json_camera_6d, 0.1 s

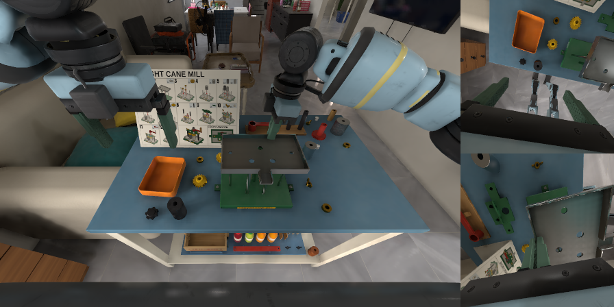R 117 -56 467, -9 69 72, 0 72 -69, 3. L -163 -24 294, 0 67 74, 100 0 0, 110. Base. Head 0 48. Camera 510, 0 -67 -74
{"right": {"position": [0.117, -0.056, 0.467], "rotation": [0.996, 0.060, 0.067, 0.003, 0.725, -0.689], "gripper": 0.003}, "left": {"position": [-0.163, -0.024, 0.294], "rotation": [0.003, -0.742, 0.670, 1.000, 0.002, -0.001], "gripper": 0.110}, "base": [0.000, 0.000, 0.000], "head": [0.000, 0.838]}

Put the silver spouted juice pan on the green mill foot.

{"right": {"position": [0.117, -0.053, 0.470], "rotation": [0.996, 0.063, 0.069, 0.003, 0.721, -0.693], "gripper": 0.000}, "left": {"position": [-0.164, -0.024, 0.294], "rotation": [0.003, -0.743, 0.670, 1.000, 0.002, -0.001], "gripper": 0.110}, "base": [0.000, 0.000, 0.000], "head": [0.000, 0.837]}
